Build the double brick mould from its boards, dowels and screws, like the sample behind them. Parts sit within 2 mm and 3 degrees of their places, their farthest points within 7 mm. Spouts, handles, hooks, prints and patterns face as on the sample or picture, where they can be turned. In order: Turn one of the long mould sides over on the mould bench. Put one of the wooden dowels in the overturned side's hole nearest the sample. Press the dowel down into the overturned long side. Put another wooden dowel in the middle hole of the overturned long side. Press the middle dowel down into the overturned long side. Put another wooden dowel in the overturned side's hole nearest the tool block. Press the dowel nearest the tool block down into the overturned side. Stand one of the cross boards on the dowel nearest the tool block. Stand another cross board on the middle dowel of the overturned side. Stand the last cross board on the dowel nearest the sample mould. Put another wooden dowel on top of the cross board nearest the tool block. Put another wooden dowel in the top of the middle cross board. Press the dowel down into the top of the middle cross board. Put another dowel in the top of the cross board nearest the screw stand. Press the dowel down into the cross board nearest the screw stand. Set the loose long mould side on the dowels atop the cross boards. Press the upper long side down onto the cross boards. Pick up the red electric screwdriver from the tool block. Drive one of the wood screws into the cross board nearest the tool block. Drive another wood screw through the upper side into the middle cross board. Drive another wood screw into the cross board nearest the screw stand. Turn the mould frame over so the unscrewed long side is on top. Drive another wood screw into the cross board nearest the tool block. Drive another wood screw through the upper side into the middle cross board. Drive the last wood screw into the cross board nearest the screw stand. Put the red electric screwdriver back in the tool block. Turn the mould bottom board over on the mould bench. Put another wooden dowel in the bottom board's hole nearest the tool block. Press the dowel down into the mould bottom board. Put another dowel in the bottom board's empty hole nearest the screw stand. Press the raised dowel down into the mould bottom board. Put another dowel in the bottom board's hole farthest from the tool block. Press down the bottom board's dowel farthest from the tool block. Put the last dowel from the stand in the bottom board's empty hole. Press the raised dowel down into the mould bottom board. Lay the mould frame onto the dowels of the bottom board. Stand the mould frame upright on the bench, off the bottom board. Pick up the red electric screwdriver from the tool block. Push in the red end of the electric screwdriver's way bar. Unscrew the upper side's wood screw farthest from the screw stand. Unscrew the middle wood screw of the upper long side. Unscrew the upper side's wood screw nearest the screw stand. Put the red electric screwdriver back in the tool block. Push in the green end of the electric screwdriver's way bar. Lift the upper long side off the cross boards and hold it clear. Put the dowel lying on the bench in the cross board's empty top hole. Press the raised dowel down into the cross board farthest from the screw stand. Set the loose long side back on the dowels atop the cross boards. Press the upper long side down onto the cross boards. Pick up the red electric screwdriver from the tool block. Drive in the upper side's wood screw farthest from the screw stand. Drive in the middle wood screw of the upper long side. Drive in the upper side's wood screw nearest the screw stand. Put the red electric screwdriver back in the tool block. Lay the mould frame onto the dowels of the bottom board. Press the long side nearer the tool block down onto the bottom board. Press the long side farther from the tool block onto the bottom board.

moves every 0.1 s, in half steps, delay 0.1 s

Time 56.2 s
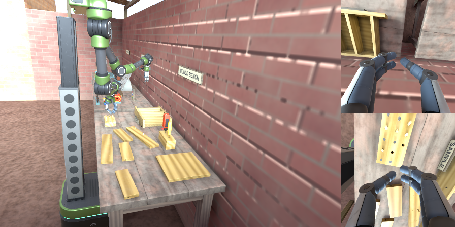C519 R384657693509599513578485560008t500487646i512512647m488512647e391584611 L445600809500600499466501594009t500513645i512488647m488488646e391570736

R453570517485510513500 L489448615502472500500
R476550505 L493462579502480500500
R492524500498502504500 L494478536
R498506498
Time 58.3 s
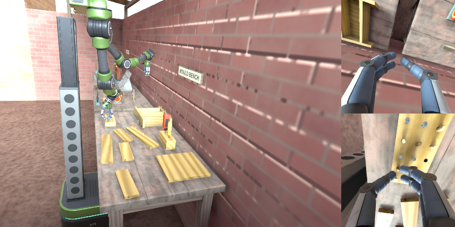C519 R373672697500600500583500556008t500487646i512512647m488512647e390580628 L443591830500600500450501587009t500513645i512488647m488488646e398557751

R498512498
R500508498
R500504496
hold
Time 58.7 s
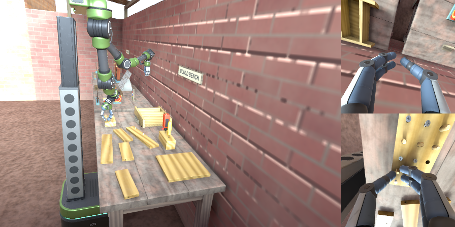C519 R373674697500600500583500556008t500487646i512512647m488512647e390579629 L443591830500600500450501587009t500513645i512488647m488488646e398557751

hold
Rt500505500i500494500m500495500
hold
Rt500505500m500495500
Rt500501499i500498499
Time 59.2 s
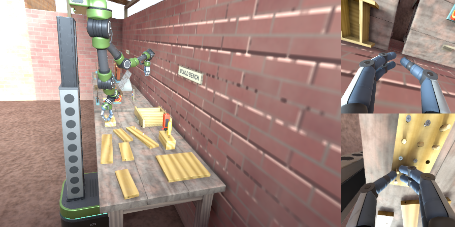C519 R373674697500600500583500556003t500490646i512509647m488509647e390579629 L443591830500600500450501587009t500513645i512488647m488488646e398557751

Rt500501499i500498499m500500499
hold
hold
hold
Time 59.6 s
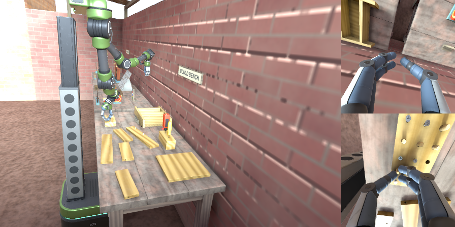C519 R373674697500600500583500555001t500490646i512509647m488507646e390579629 L443591830500600500450501587009t500513645i512488647m488488646e398558751

R498486496
R500470494502498500500
R509454485506496500500
R524448473512492497500
